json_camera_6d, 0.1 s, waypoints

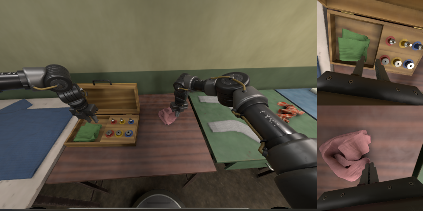R 135 69 778, -2 71 71, 96 -18 21, 2. L -378 87 609, 0 68 74, 100 3 -2, 30. Base. Head 0 45. Camera 631, 0 -71 -71
{"right": {"position": [0.135, 0.069, 0.778], "rotation": [-0.280, -0.681, 0.676, 0.960, -0.184, 0.211], "gripper": 0.002}, "left": {"position": [-0.378, 0.087, 0.609], "rotation": [0.035, -0.737, 0.675, 0.999, 0.026, -0.024], "gripper": 0.030}, "base": [0.000, 0.000, 0.000], "head": [0.000, 0.784]}

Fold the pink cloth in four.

{"right": {"position": [0.131, 0.041, 0.743], "rotation": [-0.278, -0.681, 0.677, 0.960, -0.180, 0.213], "gripper": 0.000}, "left": {"position": [-0.360, 0.076, 0.600], "rotation": [0.140, -0.796, 0.589, 0.990, 0.099, -0.102], "gripper": 0.030}, "base": [0.000, 0.000, 0.000], "head": [0.002, 0.785]}
